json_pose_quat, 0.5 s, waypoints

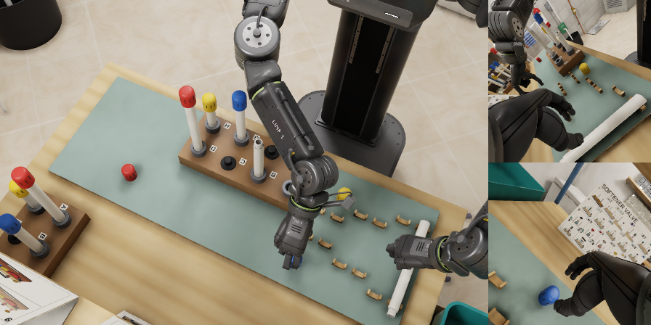R 660 77 95, 0 0 -100, 100 6 0, 43, tips 13 12 105, 20 67 105, 6 67 105, -8 34 55, -18 33 50. L 578 290 115, -1 12 -99, 2 99 12, 31, tips 13 -17 105, 20 -61 106, 5 -61 105, -8 -33 55, -18 -32 50. Base. Camera 996 155 1155, -40 -23 -89, -45 89 -3
{"right": {"position": [0.660, 0.077, 0.095], "rotation": [0.000, 0.686, 0.727, -0.001], "gripper": 0.043, "thumb": [0.013, 0.012, 0.105], "index": [0.020, 0.067, 0.105], "middle": [0.006, 0.067, 0.105], "ring": [-0.008, 0.034, 0.055], "little": [-0.018, 0.033, 0.050]}, "left": {"position": [0.578, 0.290, 0.115], "rotation": [0.006, -0.008, -0.998, -0.062], "gripper": 0.031, "thumb": [0.013, -0.017, 0.105], "index": [0.020, -0.061, 0.106], "middle": [0.005, -0.061, 0.105], "ring": [-0.008, -0.033, 0.055], "little": [-0.018, -0.032, 0.050]}, "base": [0.000, 0.000, 0.000]}

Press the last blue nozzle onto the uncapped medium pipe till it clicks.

{"right": {"little": [-0.017, 0.033, 0.049]}, "left": {"position": [0.581, 0.296, 0.084], "rotation": [0.053, 0.004, -0.996, -0.078], "index": [0.020, -0.062, 0.106], "ring": [-0.008, -0.033, 0.056], "little": [-0.017, -0.032, 0.050]}}
